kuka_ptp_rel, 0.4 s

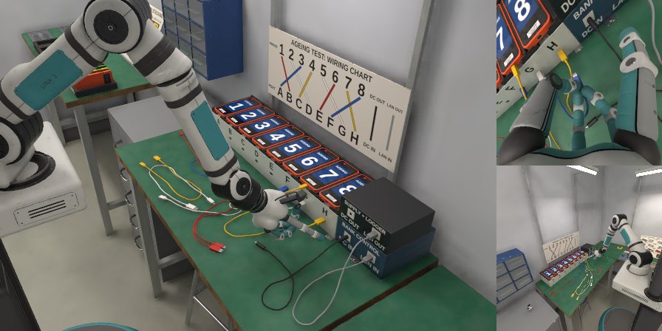R joints 33 44 114 129 24 26, 615 -262 80, 66 -4 -75, -75 5 -66, 5, tips 0 -10 143, 90 -30 145, 8 8 144, -7 7 144, -89 -29 145. Torso joints 737. Base. Camera 75 -950 861, 42 71 -57, 85 -52 -1

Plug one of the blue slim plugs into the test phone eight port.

PTP_REL {A1 -0.41, A2 -2.85, A3 -0.57, A4 -9.61, A5 -0.31, A6 7.39}
GRIP(3.5)
